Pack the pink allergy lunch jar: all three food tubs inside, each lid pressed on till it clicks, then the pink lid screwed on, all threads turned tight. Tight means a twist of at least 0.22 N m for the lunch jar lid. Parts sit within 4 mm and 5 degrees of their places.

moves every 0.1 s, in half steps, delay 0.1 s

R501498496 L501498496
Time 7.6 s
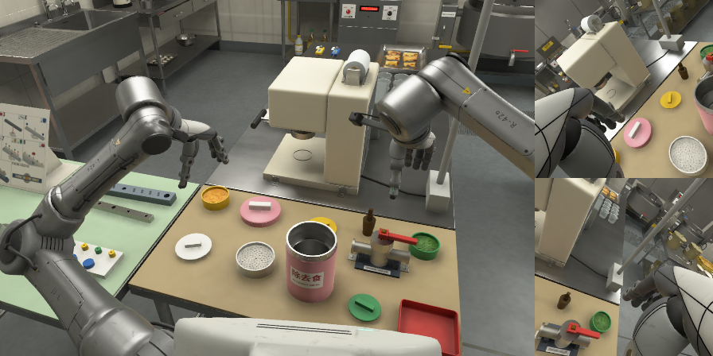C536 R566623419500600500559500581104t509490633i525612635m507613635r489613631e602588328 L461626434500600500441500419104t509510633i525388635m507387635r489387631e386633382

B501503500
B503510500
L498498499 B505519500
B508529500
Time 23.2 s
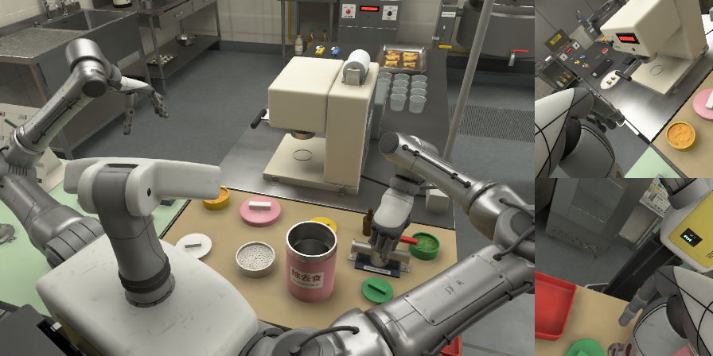C536 R566678414500600499437499422013t515529634i516571636m507547580r489543571e594611354 L412626495500600500441500419104t509510633i525388635m507387635r489387631e338633444

R499596496
R499578496
R501552498
R501532498
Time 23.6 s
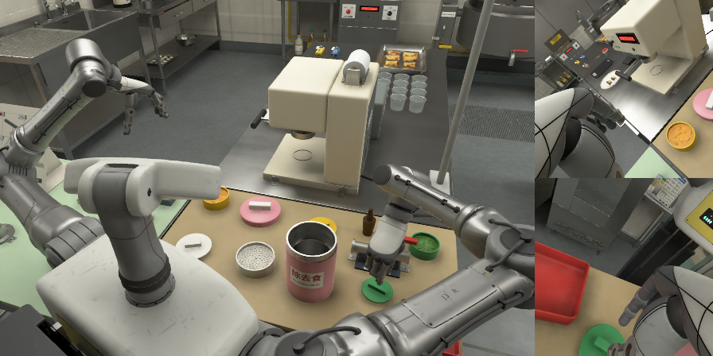C536 R565697414500600499437499422013t515529634i516571636m507547580r489543571e595622356 L412626495500600500441500419104t509510633i525388635m507387635r489387631e338633444

R501514496
R499504496
hold
hold
R501506498
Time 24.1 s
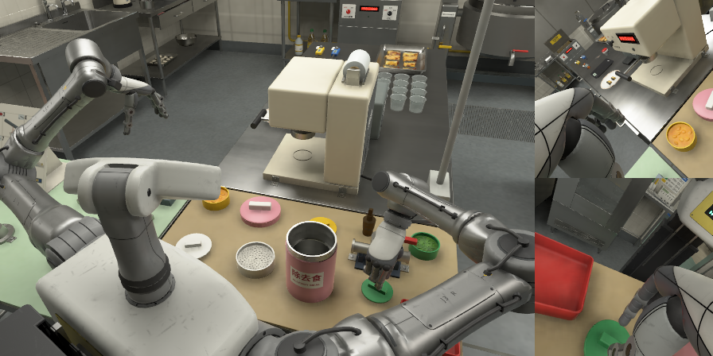C536 R565700414500600500437500422013t515529634i516571636m507547580r489543571e595625356 L412626495500600500441500419104t509510633i525388635m507387635r489387631e338633444

R501514498
R500526498
R500532500502498500500e496518511
R500530498e498514511
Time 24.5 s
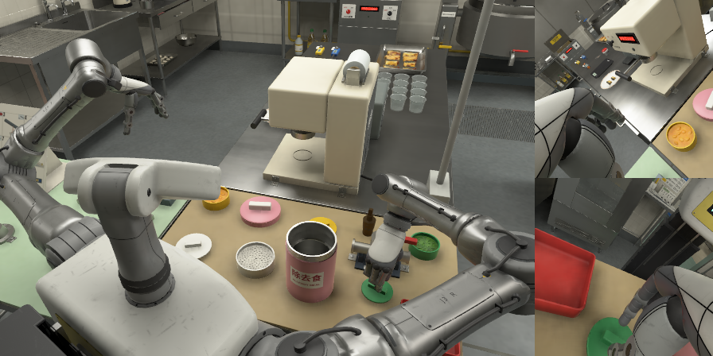C536 R566703414500600500437500422013t515529634i516571636m507547580r489543571e595627356 L412626495500600500441500419104t509510633i525388635m507387635r489387631e338633444

R500520498
R501510496
hold
R501504498i500501500
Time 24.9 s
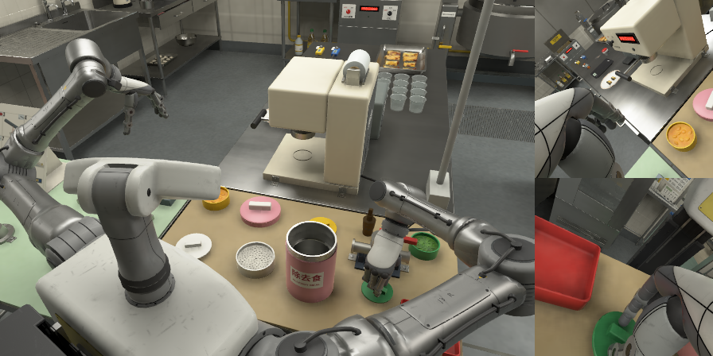C536 R565707414500600500438500422013t515529634i516571636m507547580r489543571e594629357 L412626495500600500441500419104t509510633i525388635m507387635r489387631e338633444

hold
Rt500503500i500498500
Rt501506500i500495500
hold
Rt501506500i501494500
